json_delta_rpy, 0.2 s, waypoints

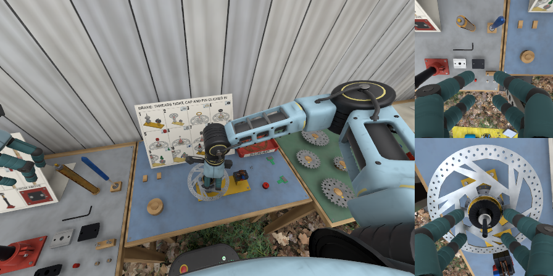R 364 -88 884, 0 0 -100, 95 -30 0, 49, tips 18 -33 131, 19 33 132, -19 32 131, -19 -32 131. L 369 352 1098, 0 0 -100, 0 -100 0, 24, tips 19 20 131, 19 -20 131, -19 -20 131, -19 20 131. Base. Camera 129 -15 1395, 64 -14 -76, -21 -98 0

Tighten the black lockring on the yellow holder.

{"right": {"position": {"x": 8.6, "y": -1.1, "z": -0.3}, "rotation": {"roll": 0.0, "pitch": 0.1, "yaw": 26.7}, "thumb": {"thumb_x": 0.0, "thumb_y": 0.1, "thumb_z": 0.0}, "index": {"index_x": 0.0, "index_y": 0.2, "index_z": 0.0}, "middle": {"middle_x": 0.0, "middle_y": -0.3, "middle_z": 0.3}, "ring": {"ring_x": 0.0, "ring_y": 0.1, "ring_z": 0.0}}, "left": {"position": {"x": 0.0, "y": 0.4, "z": -0.3}, "thumb": {"thumb_x": 0.0, "thumb_y": 0.0, "thumb_z": -0.5}, "index": {"index_x": 0.0, "index_y": -0.4, "index_z": 0.2}, "middle": {"middle_x": 0.0, "middle_y": -0.4, "middle_z": 0.2}, "ring": {"ring_x": 0.0, "ring_y": 0.4, "ring_z": 0.2}}, "base": {"forward": 0.0, "left": -0.1, "turn_left": 0.0}}
